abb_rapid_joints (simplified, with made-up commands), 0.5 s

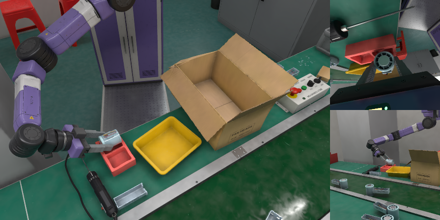R joints 60 72 -90 70 -59 98 -105, 773 -90 75, -34 69 -64, -90 -44 0, 56. Torso joints 337. Camera 1284 59 802, -65 9 -75, 13 99 0
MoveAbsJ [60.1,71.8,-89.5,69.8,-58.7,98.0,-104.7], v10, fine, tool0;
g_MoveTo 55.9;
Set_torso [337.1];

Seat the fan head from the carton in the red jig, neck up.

MoveAbsJ [59.2,70.8,-89.3,66.5,-57.7,99.4,-106.6], v30, fine, tool0;
g_MoveTo 40.0;
